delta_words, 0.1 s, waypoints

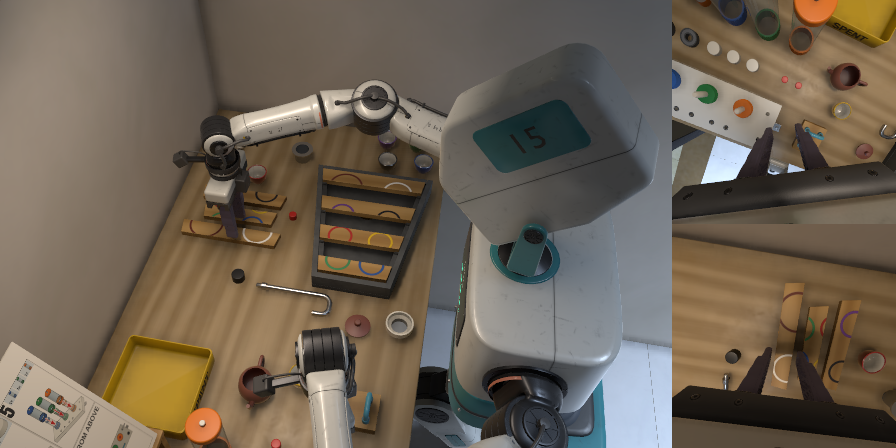R -227 1104 896, 1 100 0, 20 0 98, 45. L -23 1022 401, 0 100 0, -34 0 94, 41. Base. Camera 1159, 0 78 63, 100 1 0

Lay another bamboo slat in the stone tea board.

R away 1 tipaway 0 L right 0 tipright 1 B500500501
